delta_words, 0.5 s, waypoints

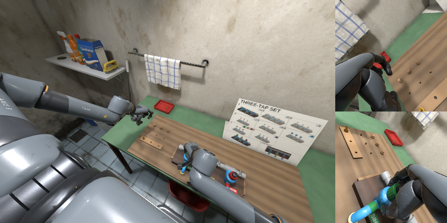R 112 599 267, 1 100 0, -7 0 100, 36, tips 17 19 123, 26 73 125, 6 71 124, -13 40 61. L -141 522 459, 0 100 1, -62 1 -79, 22, tips 18 -20 108, 26 -73 109, 6 -44 75, -13 -40 66. Base. Camera 703, 0 69 72, 100 0 0

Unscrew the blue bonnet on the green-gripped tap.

R up 2 away 2 ccw 59 close 15t500512498i499492499m500495499r500501497 L away 1 close 1t499500500i500500500m500500500r500500500
